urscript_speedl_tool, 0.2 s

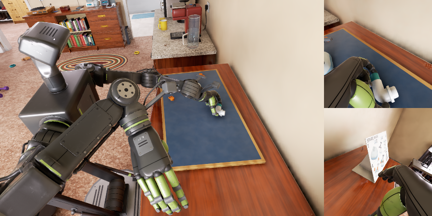R -7 401 211, 35 93 -12, 19 -20 -96, 96, tips 15 -12 123, 21 106 124, 4 106 125, -13 107 122, -28 104 102. L 222 627 684, 47 85 -24, -41 -3 -91, 44, tips 15 -6 119, 15 -87 120, 6 -43 74, -10 -40 66, -21 -39 60. Base. Camera 1619, -6 66 75, 100 9 0

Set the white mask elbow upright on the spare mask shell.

speedl(in_tool([0.000, 0.000, 0.000, 0.00, 0.00, 0.00]), a=5) # right
rq_move(0) # right
set_thumb([0.000, 0.000, 0.000]) # right
set_index([0.000, 0.000, 0.000]) # right
set_middle([0.000, 0.000, 0.000]) # right
set_ring([0.000, 0.000, 0.000]) # right
set_little([0.000, 0.000, 0.000]) # right
speedl(in_tool([0.000, 0.000, 0.000, 0.00, 0.00, 0.00]), a=5) # left
rq_move(179) # left
set_thumb([0.000, -0.014, 0.029]) # left
set_index([0.000, 0.016, 0.019]) # left
set_middle([0.000, 0.000, 0.000]) # left
set_ring([0.000, 0.000, 0.000]) # left
set_little([-0.001, 0.000, -0.005]) # left
set_base([0.000, 0.000, 0.00])
